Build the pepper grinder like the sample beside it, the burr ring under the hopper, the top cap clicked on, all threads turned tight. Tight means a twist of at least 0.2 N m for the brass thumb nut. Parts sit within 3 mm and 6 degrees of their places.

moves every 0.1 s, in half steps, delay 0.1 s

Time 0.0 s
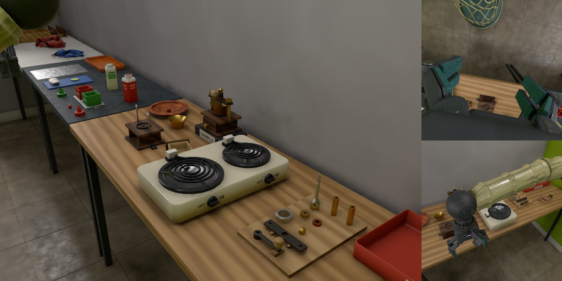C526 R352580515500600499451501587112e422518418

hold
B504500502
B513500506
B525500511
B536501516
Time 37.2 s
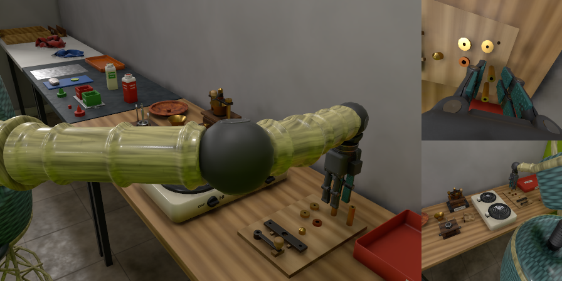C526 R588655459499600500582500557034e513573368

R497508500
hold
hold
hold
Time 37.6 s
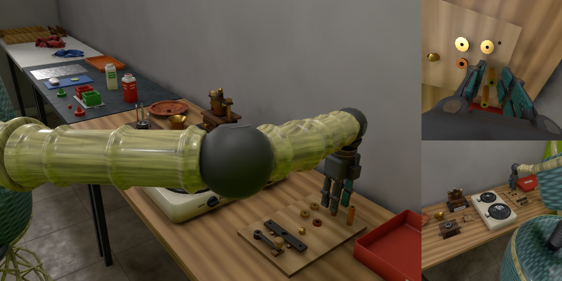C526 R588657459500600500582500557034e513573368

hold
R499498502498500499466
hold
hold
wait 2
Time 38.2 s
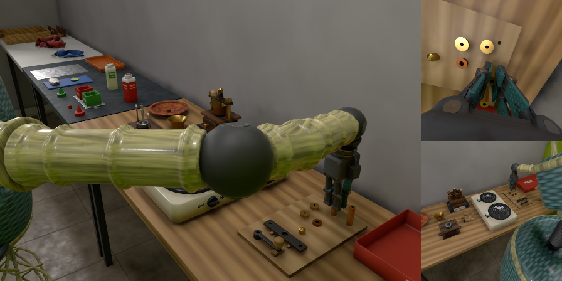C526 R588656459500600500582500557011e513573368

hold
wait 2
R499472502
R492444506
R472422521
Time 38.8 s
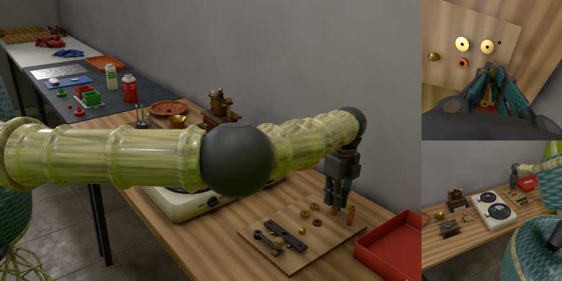C526 R588653459500600500582500557011e512571368

R451416537500500500500
R431420555
R417432566
R408446574
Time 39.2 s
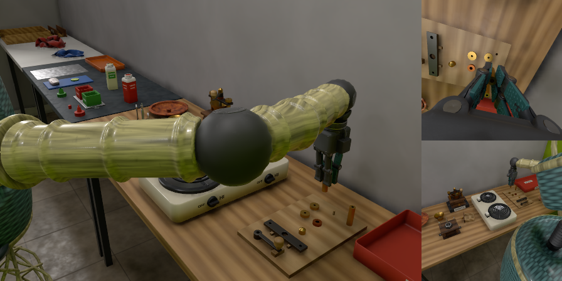C526 R576637468501600500582500557011e511563368

R404456576
R399464578e504482529
R399468578
R401472579
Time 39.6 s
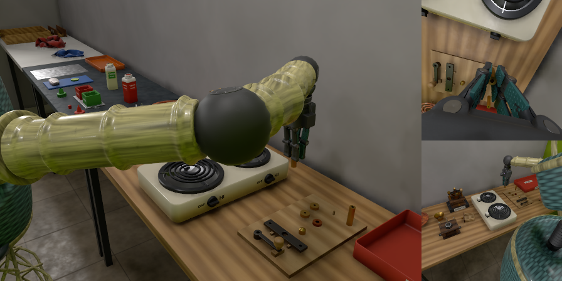C526 R555628483501600499582500557011e511558373

R400472581
R397476581
R397480581
R398482579e503482562
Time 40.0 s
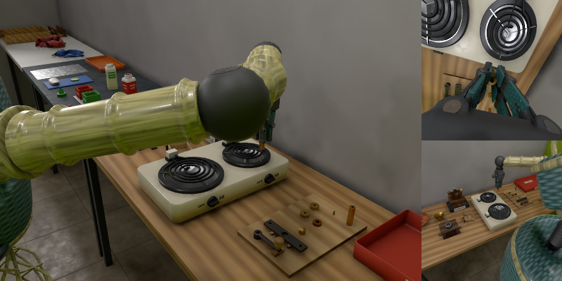C526 R534622500501600499582500557011e512552385

R398484579
R398486579
R400486581
R398488579
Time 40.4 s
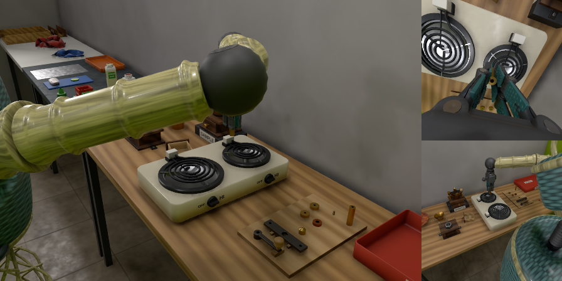C526 R510619519501600499582500557011e512547400

R398490579
R398490579e490486588
R398492579
R398496579
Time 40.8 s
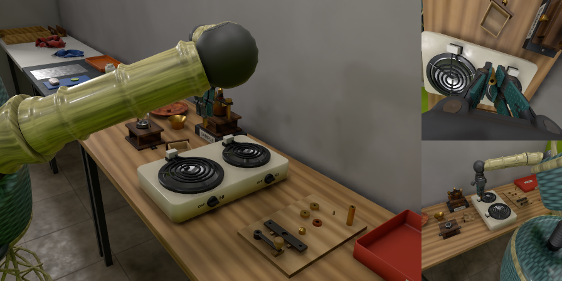C526 R488617536501600499582500557011e509543419

R398496579
R397496578
R399498578502500501500
R399502578
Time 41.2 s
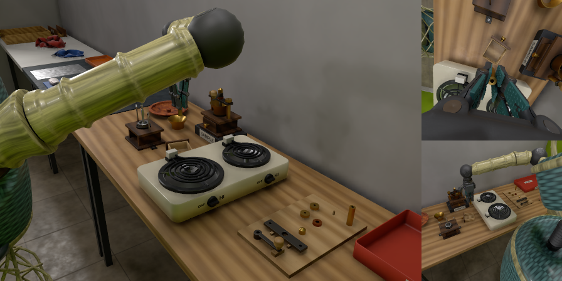C526 R469617551501600499582500557011e503539441

R401506576
R409508570e462504590
R421512562
R442516545
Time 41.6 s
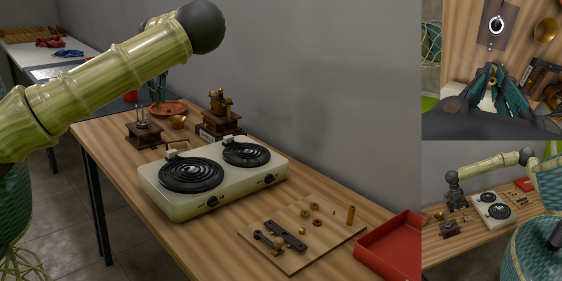C526 R448618567500600499582500557011e494539460

R463516529
R481510513
hold
hold
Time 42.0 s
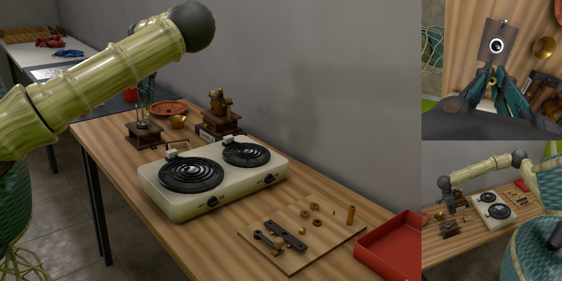C526 R441621572500600500582500557011e491540466

hold
hold
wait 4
R501500498
hold
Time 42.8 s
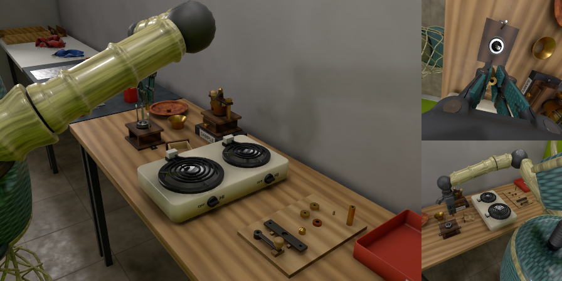C526 R441621572500600500582500557011e492540465

R501500498
hold
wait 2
R500502500502500501500
R501504498505500504500
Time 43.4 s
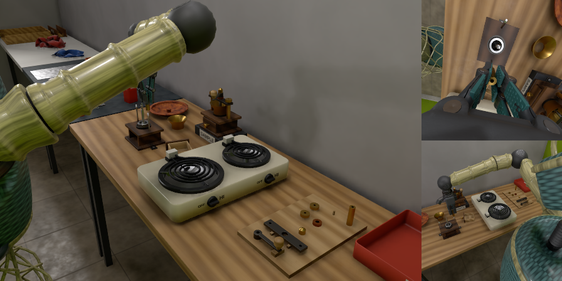C526 R442621572500600500582500557011e492540465

R501504498506500505500
R501504498506500505500
R500508497
R498510499
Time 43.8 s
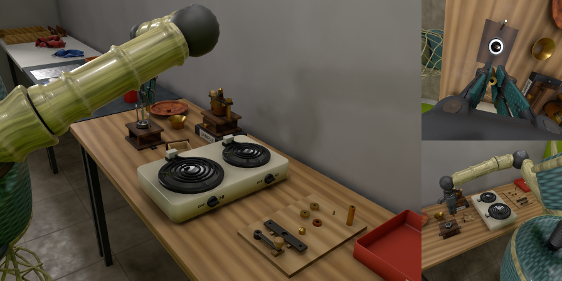C526 R442623571497600504582500557011e494542462

R499510502
R499510502
R500510500
R500500500
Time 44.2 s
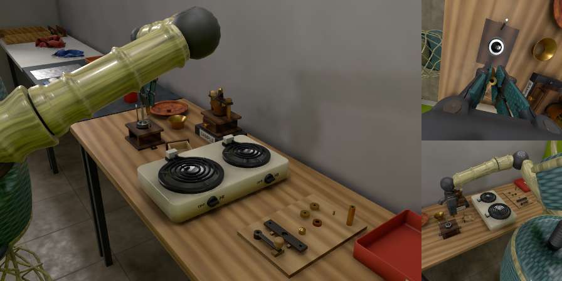C526 R442624571497600504582500557011e494543463

hold
hold
hold
hold
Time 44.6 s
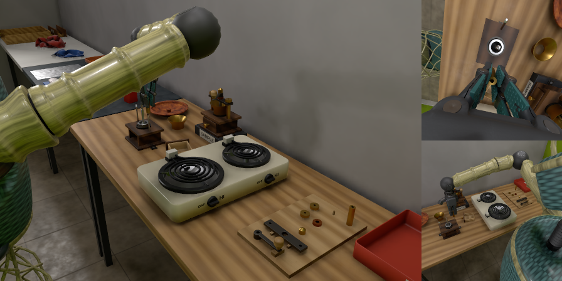C526 R442624571497600504582500557011e494543463

hold
hold
R497500500
R496500499
R497502500
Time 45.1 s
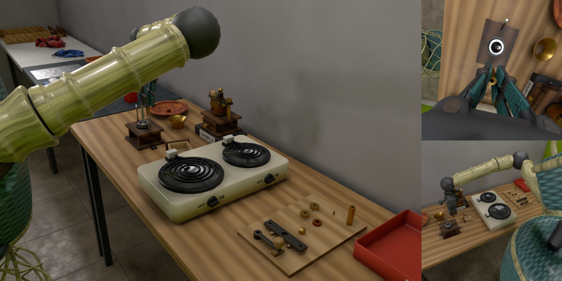C526 R442624571497600504582500557011e494543463

R502502501
hold
hold
R501500498
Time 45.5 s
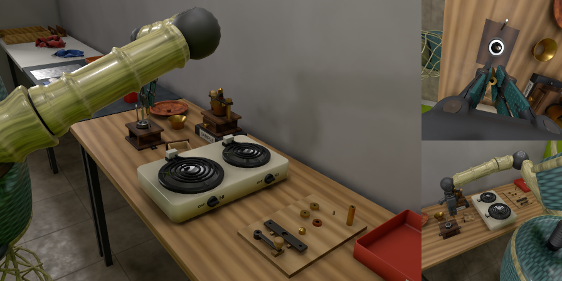C526 R442625572496600504582501557011e494543463

hold
R500502497
R500504497
R498504499
R499500502
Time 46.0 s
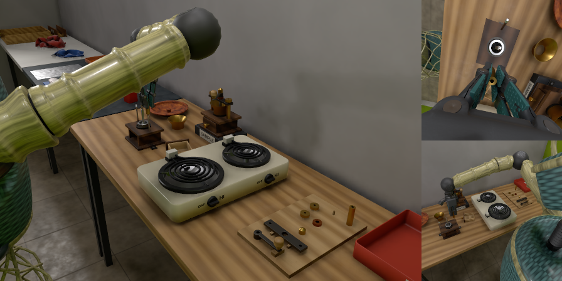C526 R442625571497600504582500557011e495543463

R499500502
R500500503
R500502500
R501502498
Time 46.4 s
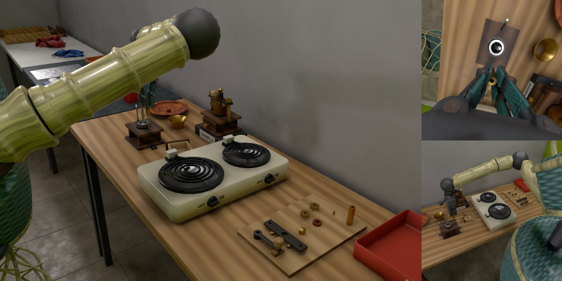C526 R442626572497600504582501557011e494543463

R501502498
R501502498
R500504497
R498502499
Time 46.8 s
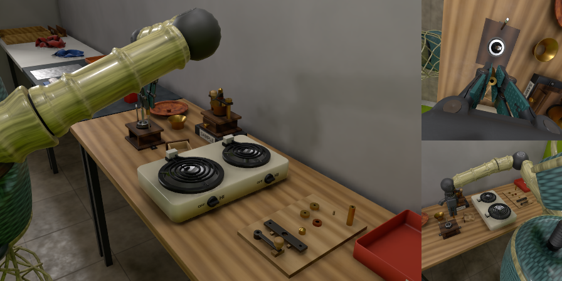C526 R442626571497600504582500557011e495544463

R497500500
R497500500
R499502502
R502502501
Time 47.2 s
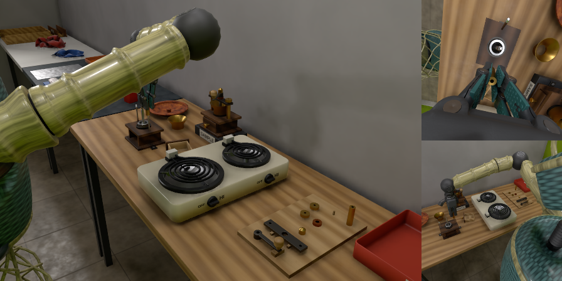C526 R441627571497600504582500557011e494544463

hold
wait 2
R498502499
R498506499
R500508500
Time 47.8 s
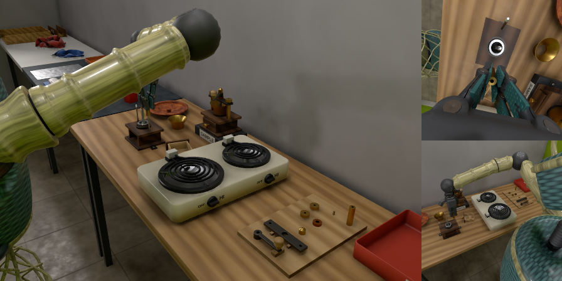C526 R442627571497600504582500557011e495544463

R500506500
hold
hold
hold
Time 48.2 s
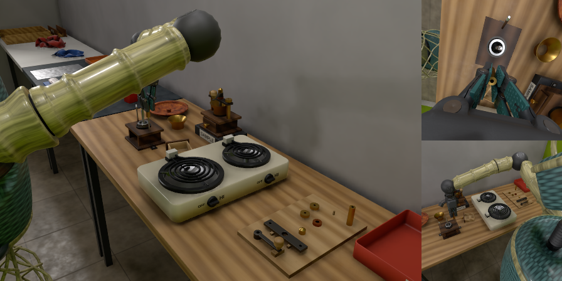C526 R442628571497600504582500557011e495544464

R500518500
R500538500
R500548500
R500544500
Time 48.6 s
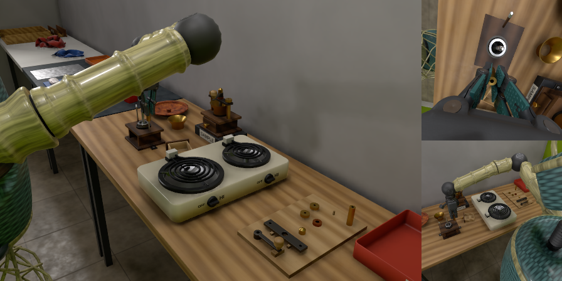C526 R442635571497600504582501557011e495548465

R500538500
R500534500
R500526500
R501516498
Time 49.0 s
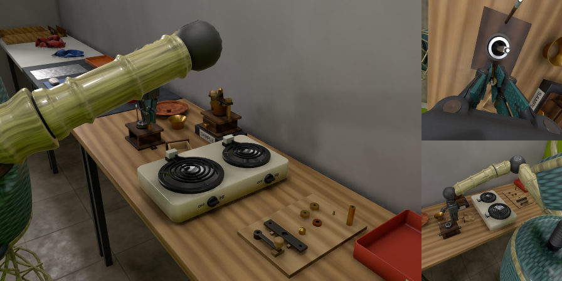C526 R442642572497600504582501557011e495551466

R501506498
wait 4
R500500500
hold
hold
hold
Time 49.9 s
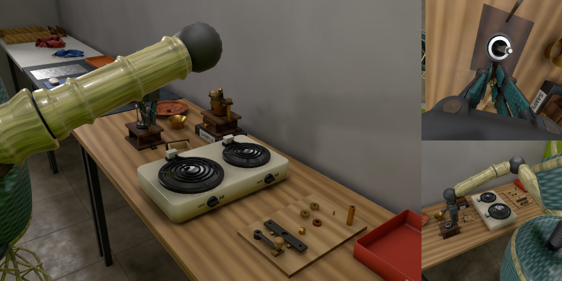C526 R442643572497600504582501557011e495552466

R500500500500500500523
hold
hold
hold
hold
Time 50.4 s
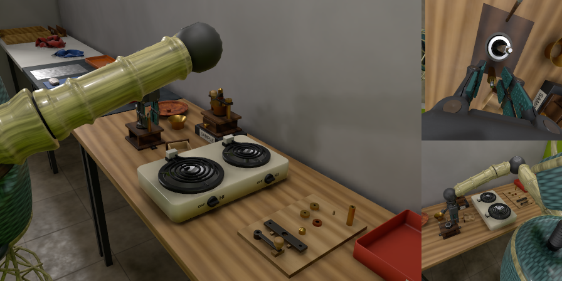C526 R442643571497600504582501557034e495552466

hold
hold
R503474497
R509446492
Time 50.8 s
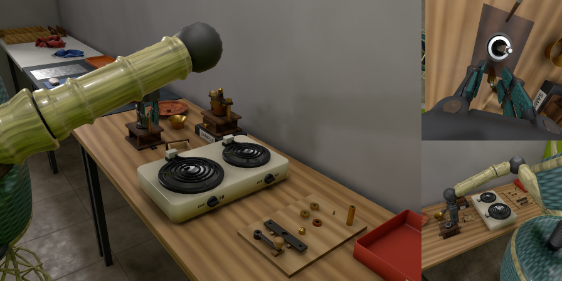C526 R442642571497600504582501557034e496551466

R526424478
R546420460
R570430444
R586446431
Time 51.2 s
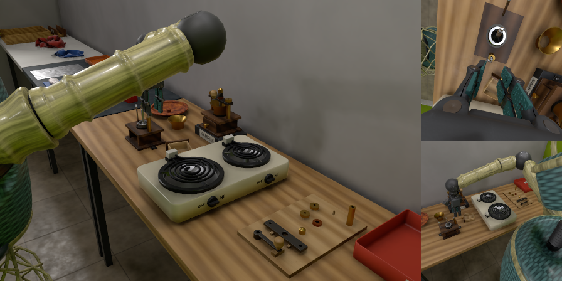C526 R451626564497600504582500557034e499543453

R594462424498500499500
R596474421
R599484421
R599492421e528514404
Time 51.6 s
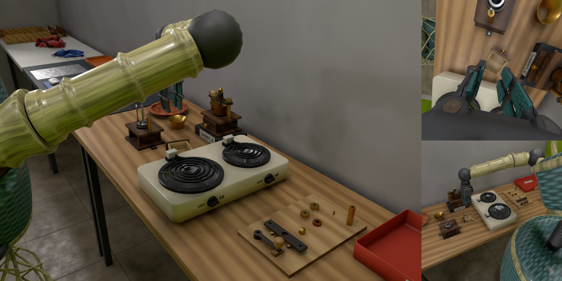C526 R472619547497600504582500557034e507542431

R599496421e524518405
R599500421497500497500e520518407
R599502421
R599506421
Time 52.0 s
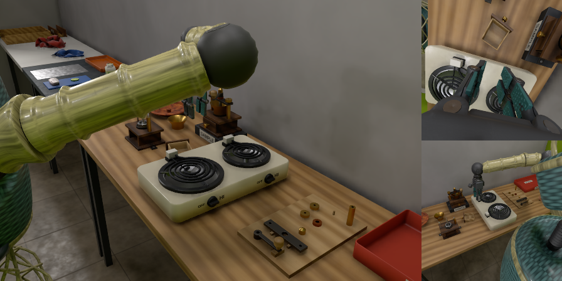C526 R493619530498600503582500557034e511546410

R597508420
R597510420
R599510421498500499500
R598512422497500497500
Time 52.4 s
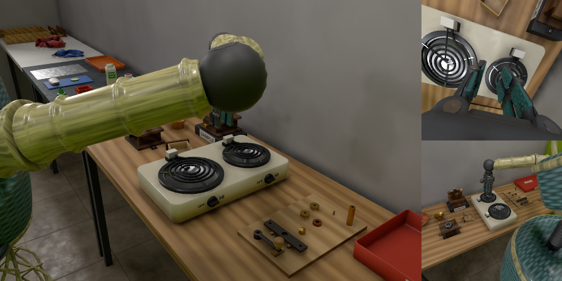C526 R515621513498600503582500557034e512550391

R596516421e499526435
R598516422e498530436
R598518422498500499500e496524442
R596520421e495522447
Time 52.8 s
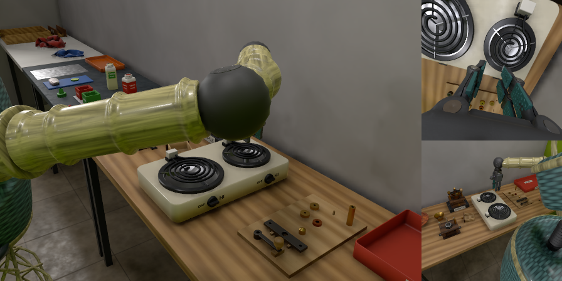C526 R536625496498600502582500557034e512556377

R595522423e495524452
R595522423497500497500e494524456
R596524421
R595524423
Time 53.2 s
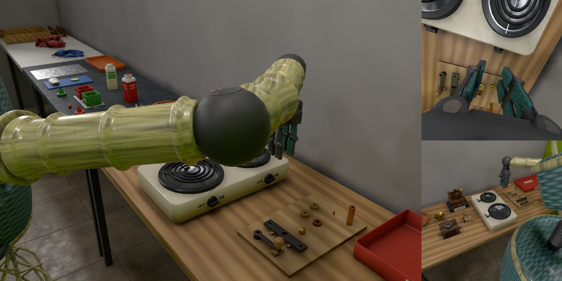C526 R557630478498600501582501557034e511561368

R594526424
R594528424
R594532424498500496500
R592532426
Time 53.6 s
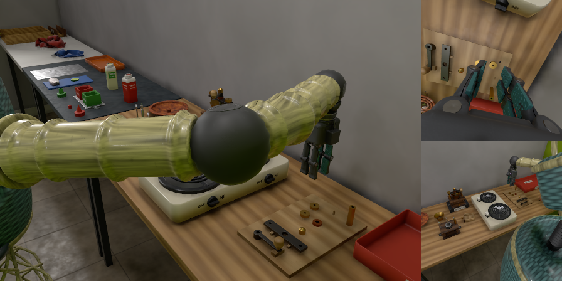C526 R581637460499600501582500557034e510565363

R583532434
R571534442
R552532460
R533524476
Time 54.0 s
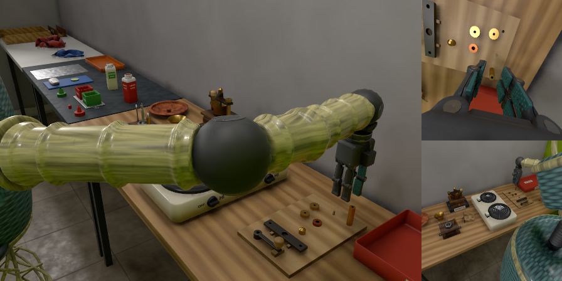C526 R594644449499600501582500557034e511569364

R513512490
R503502500
R497498503498502499500
hold
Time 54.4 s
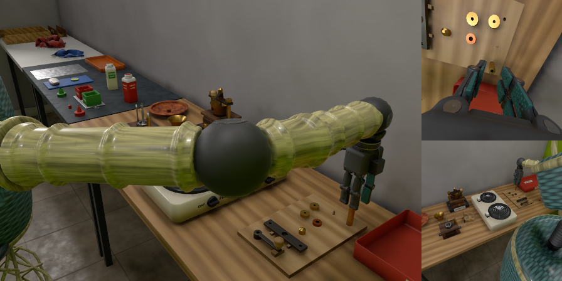C526 R596646447500600500582500557034e511569364

hold
hold
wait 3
R497496503
hold
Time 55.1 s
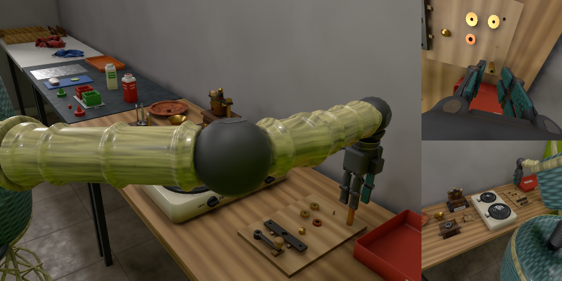C526 R596646448500600500583500556034e511569364

hold
hold
R497518503
R497536503e505520504
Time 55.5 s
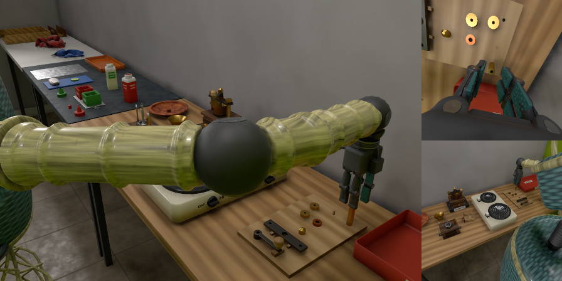C526 R595648448500600500583500556034e511569365

R497542503
R497538500
R497528500
R497518500
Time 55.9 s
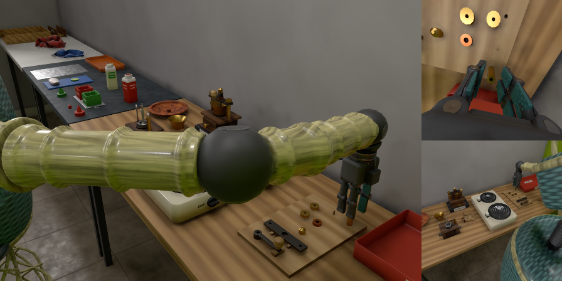C526 R595655448500600500583500556034e512573365

R499508502
hold
hold
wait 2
R500498500500500500466
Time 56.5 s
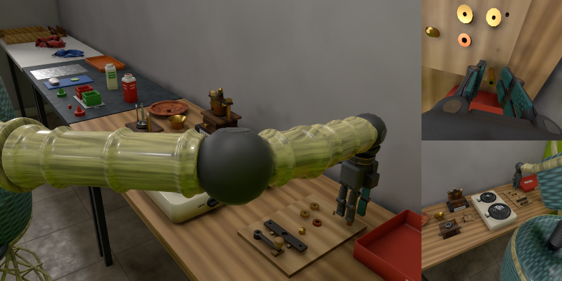C526 R595656448500600500583500556034e512573365

hold
hold
hold
hold
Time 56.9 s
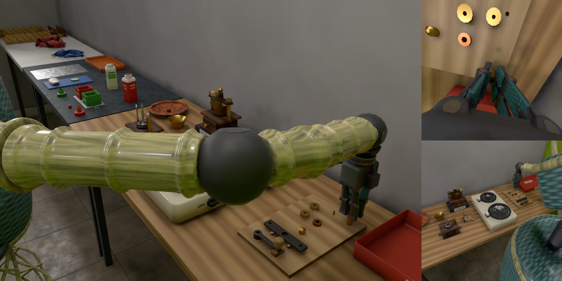C526 R595656448500600500583500556011e512574365

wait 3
R496472502
R493444505
R475422521
R450420542
